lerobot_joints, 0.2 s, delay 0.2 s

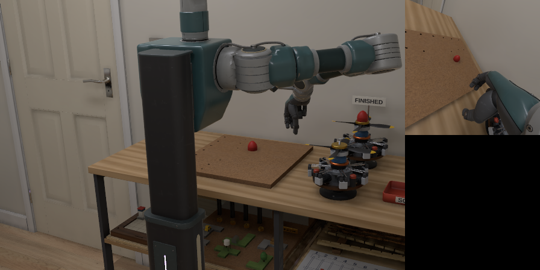R joints 96 52 -114 114 60 -40 41, 522 -95 165, 0 -1 -100, 81 58 -1, 55, tips 15 13 124, 24 83 125, 6 83 125, -10 40 66, -21 39 59. Torso joints 775. Base. Camera -1102 -712 695, 82 49 -30, 50 -86 -5
{"j1.pos": 95.6, "j2.pos": 51.7, "j3.pos": -114.1, "j4.pos": 113.7, "j5.pos": 60.1, "j6.pos": -39.8, "j7.pos": 41.3, "grip.pos": 57, "thumb_x.pos": 14.9, "thumb_y.pos": 12.7, "thumb_z.pos": 124.3, "index_x.pos": 23.6, "index_y.pos": 82.7, "index_z.pos": 125.5, "middle_x.pos": 6.2, "middle_y.pos": 83.1, "middle_z.pos": 125.4, "ring_x.pos": -9.6, "ring_y.pos": 40.3, "ring_z.pos": 65.6, "little_x.pos": -21.2, "little_y.pos": 39.0, "little_z.pos": 59.4, "t1.pos": 775.3, "forward.pos": 0.0, "left.pos": 0.0, "turn_left.pos": 0.0}

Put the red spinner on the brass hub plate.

{"j1.pos": 88.4, "j2.pos": 30.6, "j3.pos": -109.0, "j4.pos": 97.4, "j5.pos": 53.2, "j6.pos": -44.9, "j7.pos": 55.9, "grip.pos": 60, "thumb_x.pos": 15.0, "thumb_y.pos": 10.1, "thumb_z.pos": 124.3, "index_x.pos": 23.6, "index_y.pos": 82.9, "index_z.pos": 125.4, "middle_x.pos": 6.3, "middle_y.pos": 82.8, "middle_z.pos": 125.4, "ring_x.pos": -9.7, "ring_y.pos": 40.4, "ring_z.pos": 65.6, "little_x.pos": -20.7, "little_y.pos": 39.3, "little_z.pos": 59.8, "t1.pos": 776.0, "forward.pos": 0.0, "left.pos": 0.1, "turn_left.pos": 0.0}
